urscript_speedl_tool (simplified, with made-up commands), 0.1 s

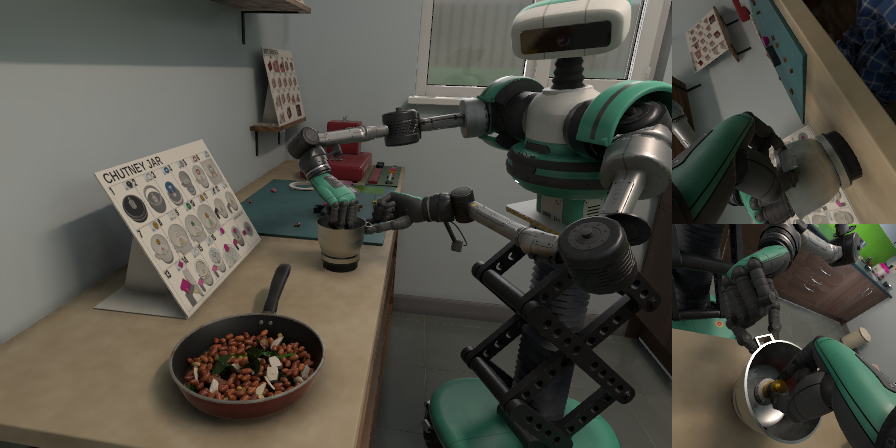R 21 357 1012, 1 100 0, 78 0 -62, 5, tips 15 32 124, 16 59 126, 6 44 69, -10 40 61, -21 40 55. L 87 350 1030, -92 31 -24, 25 -1 -97, 12, tips 15 -28 124, 15 -65 125, 6 -45 62, -10 -43 56, -22 -42 51. Base. Camera 1244, 1 32 95, 100 -3 0

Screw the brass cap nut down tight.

right: speedl(in_tool([0.000, -0.004, 0.010, 0.01, -0.04, 1.37]), a=5)
right: rq_move(255)
right: set_thumb([0.000, 0.000, 0.000])
right: set_index([0.000, 0.000, 0.000])
right: set_middle([0.000, 0.000, -0.010])
right: set_ring([0.000, 0.004, -0.009])
right: set_little([-0.001, 0.007, -0.010])
left: speedl(in_tool([0.000, 0.000, 0.000, 0.00, 0.00, 0.00]), a=5)
left: rq_move(255)
left: set_thumb([0.000, 0.000, 0.000])
left: set_index([0.000, 0.000, 0.000])
left: set_middle([0.000, 0.000, 0.000])
left: set_ring([0.000, 0.000, 0.000])
left: set_little([0.000, 0.000, 0.000])
set_base([0.000, 0.000, 0.00])
